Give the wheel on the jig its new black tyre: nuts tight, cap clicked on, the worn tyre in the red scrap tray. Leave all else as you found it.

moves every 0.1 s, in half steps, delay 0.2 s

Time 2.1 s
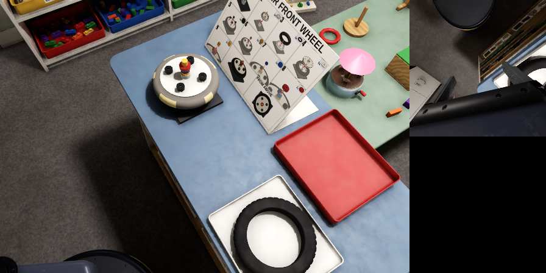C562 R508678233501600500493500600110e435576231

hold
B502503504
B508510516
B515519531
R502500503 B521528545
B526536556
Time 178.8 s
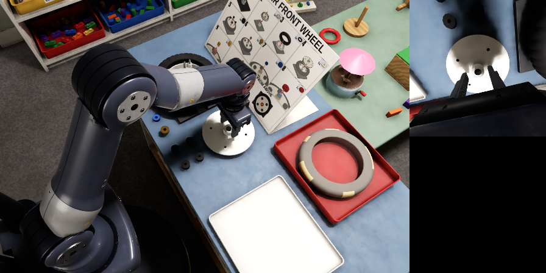C562 R521700366500600500449500586047e468591321

hold
hold
R499498498500500500460
R499498498500500500460
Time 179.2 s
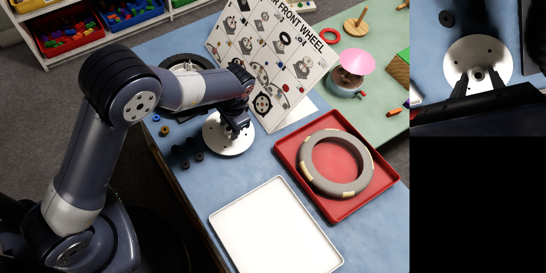C562 R521703366500600500449500586047e470592322

R499498498500500500460
hold
hold
hold
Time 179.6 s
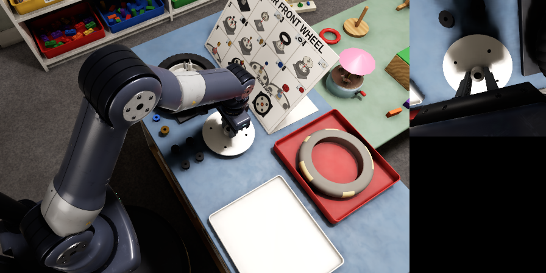C562 R520703366500600500449500586029e470592322

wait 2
R499488498
R499470498
R497444502
R494422509
R483408521
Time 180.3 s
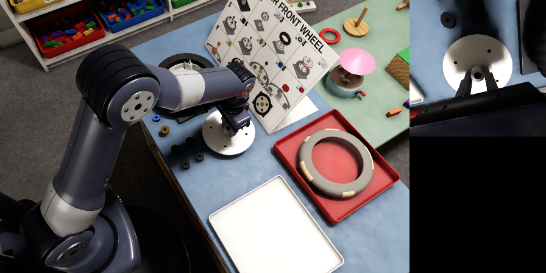C562 R520701365500600500449500586029e469591321

R470408534
R460416548
R450426559
R446434567
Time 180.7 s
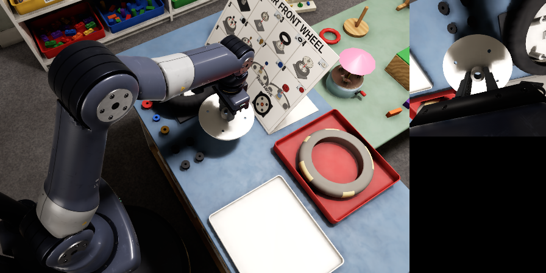C562 R518685369500600500449500586029e461586318

R442438572
R442446572
R440452573
R439460574
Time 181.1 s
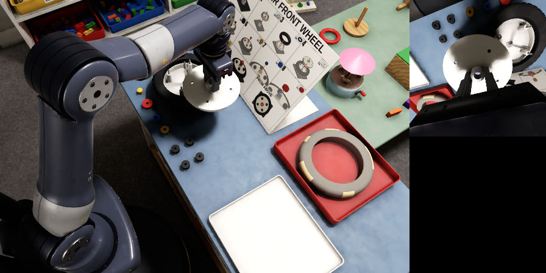C562 R505668385500600500449500586029e455584321

R440472573
R454498557
R469522540
R483540518
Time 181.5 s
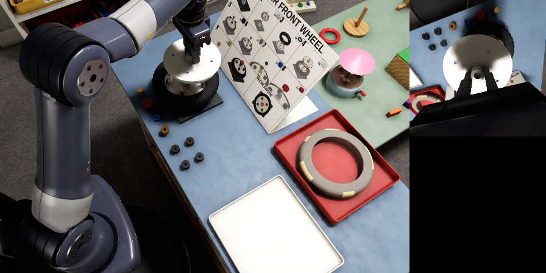C562 R492660401500600500449500586029e451587328

R493546504
R499534498500500500500
R501516497
R501504497
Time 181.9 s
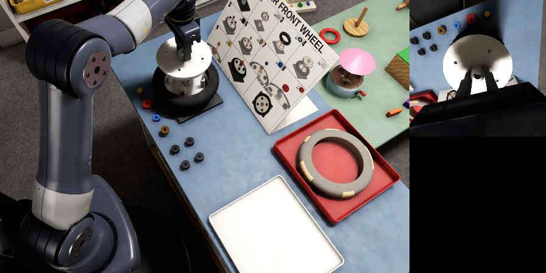C562 R488667407500600500449500586029e450589333

hold
hold
hold
R498500497
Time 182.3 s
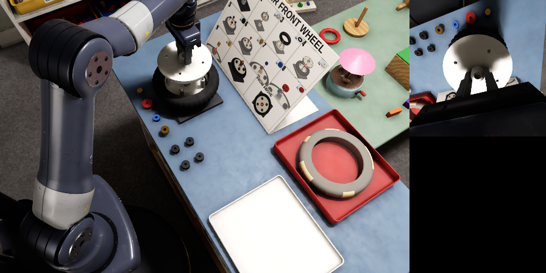C562 R488670407500600500449500586029e450590333

R498504497
R501506497
R501508497
R501508497
R499508498
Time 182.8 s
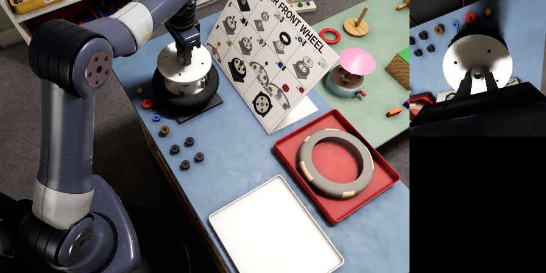C562 R488671407500600500449500586029e451590333

R499508498
R501508497
R499508496
R499508496
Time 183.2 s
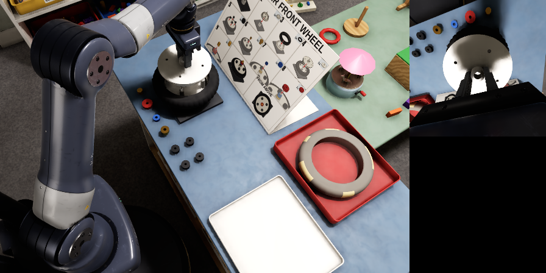C562 R488673407500600500449500586029e451590334

R499508498
R501508497
R501508497
R501508497
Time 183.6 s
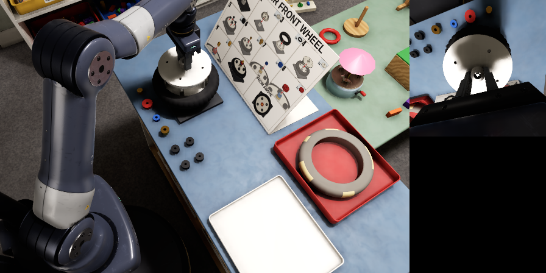C562 R488675407500600500449500586029e451591334

R499508498
R499506498
R501506497
R501508497
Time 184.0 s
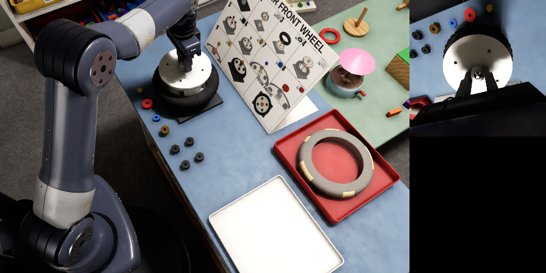C562 R488678407500600500449500586029e451591335

R499508496
R498508497
R499508498
R501508497
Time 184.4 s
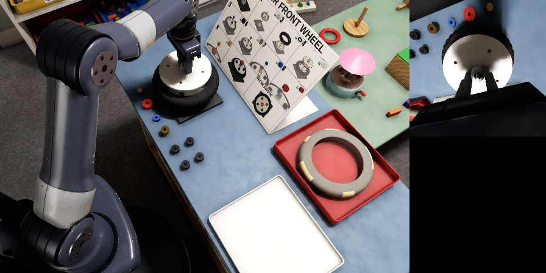C562 R488680407500600500449500586029e452592335

R501508497
R501508497
R499508498
R499508498
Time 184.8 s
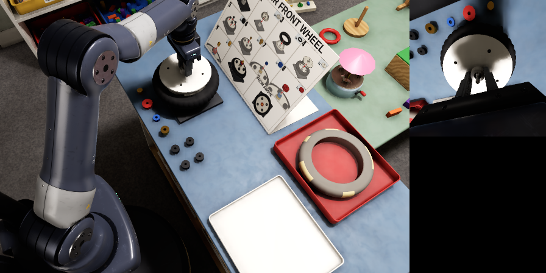C562 R488682407500600500449500586029e452592336

R501508497
R501508497
R499508496
R498508497
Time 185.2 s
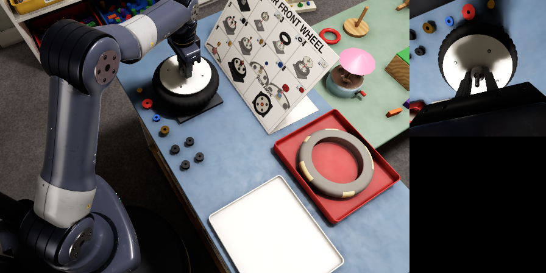C562 R488684407500600500449500586029e452593337

R499508498
R499508498
R501504497
hold
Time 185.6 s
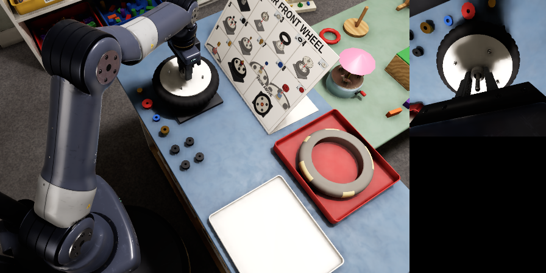C562 R488687407500600500449500586029e453594337

hold
R501498497500500500500
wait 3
R499498498500500500519
hold
hold
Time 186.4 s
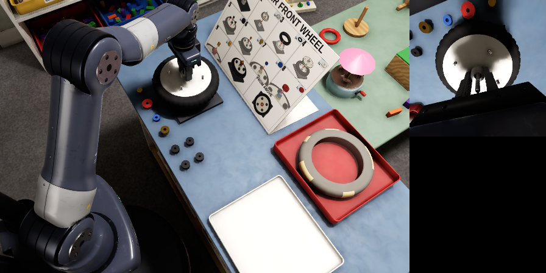C562 R488688407500600500449500586029e453594337

hold
hold
hold
R501494497
R501482497
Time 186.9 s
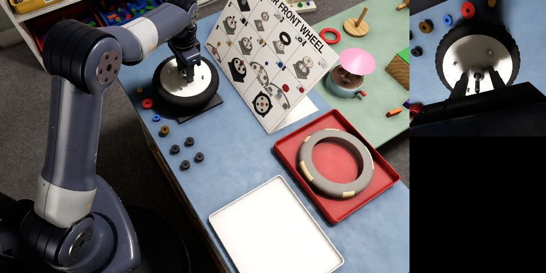C562 R488688407500600500449500586048e453594337

R501462497500500500493
R498432494
R500416486
R502426470
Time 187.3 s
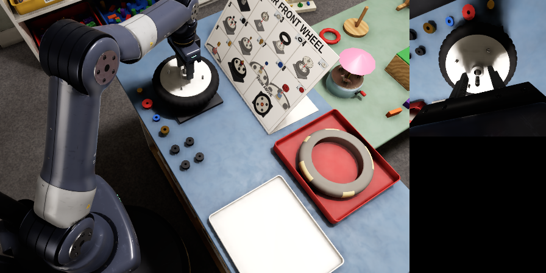C562 R488684407500600500449500586047e452593336

R504454447
R503492421
R507526405
R508548399
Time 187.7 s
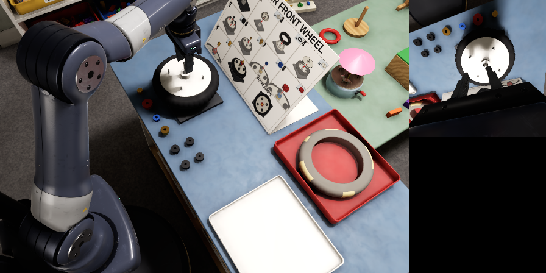C562 R488669398500600500449500586041e449586328

R506560400
R505566403
R505568406
R505572413
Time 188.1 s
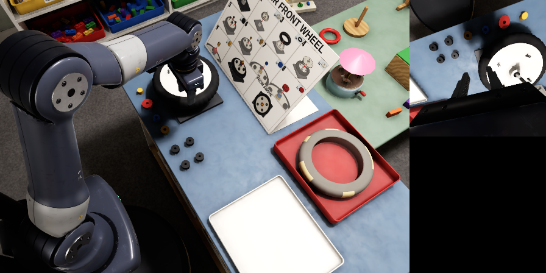C562 R490678380500600500449500586041e448581317

R505570427
R502564453
R500548478
R501532490
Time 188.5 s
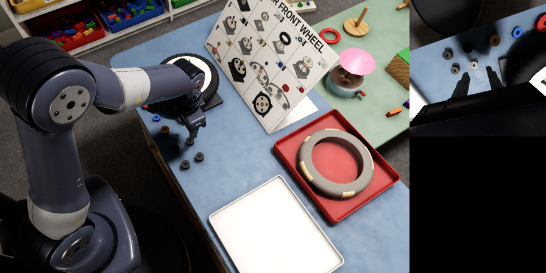C562 R491696360500600500449500586041e450580313

R501514497
R499504498
hold
hold
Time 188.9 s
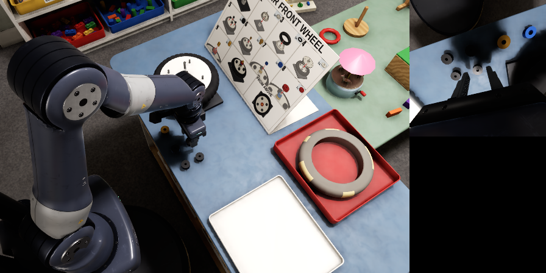C562 R491702359500600500449500586041e453581315

R501512497
R501526497
R501528497
R499522498
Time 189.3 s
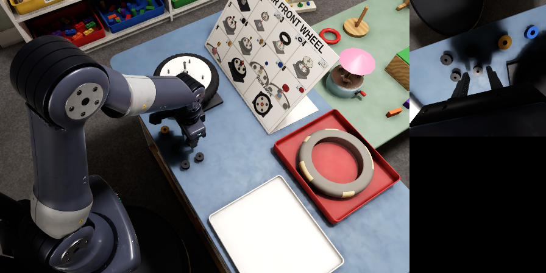C562 R491703359500600500449500586041e453582316

R500512500
hold
hold
R499500498500500500460
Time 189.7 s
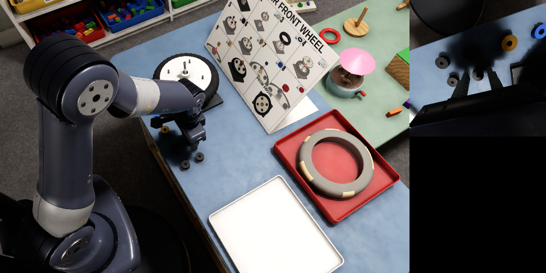C562 R491708359500600500449500586041e456584318

hold
hold
R501498497
hold
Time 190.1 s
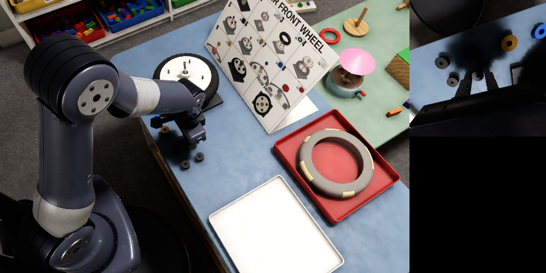C562 R491708359500600500449500586026e456584319

hold
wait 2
R500486500
R498472501500496500500
R496456508500476500500
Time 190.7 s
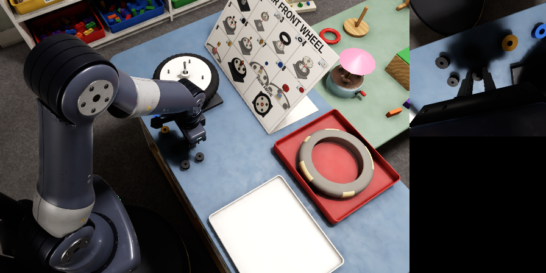C562 R491708359500600500449500586023e456584318

R493446519500452500500
R490446528500432500500
R489456534501420502500
R488462539501412502500
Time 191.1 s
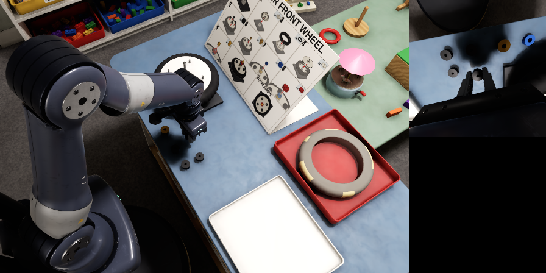C562 R491701360500600500438500579023e452581315

R486468540501412502500
R485470543502410499500
R484470544502410499500
R484472544501412502500
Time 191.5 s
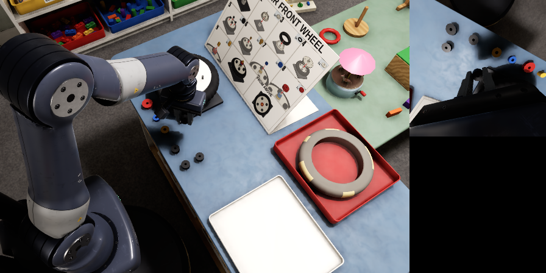C562 R488691369500600500402500522023e448580315

R486474545501412502500
R486474545500412500500
R485474546500412500500
R483474547501410502500
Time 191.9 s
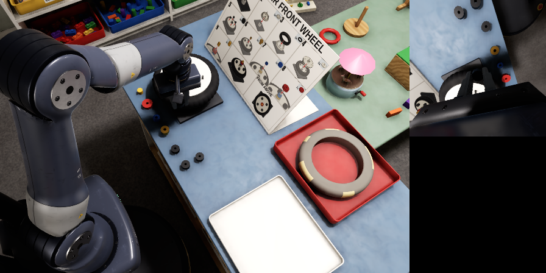C562 R484685379500600500410500456023e447581318

R483476547503410501500
R485476546503410501500
R484478549500410500500
R484480549500412500500
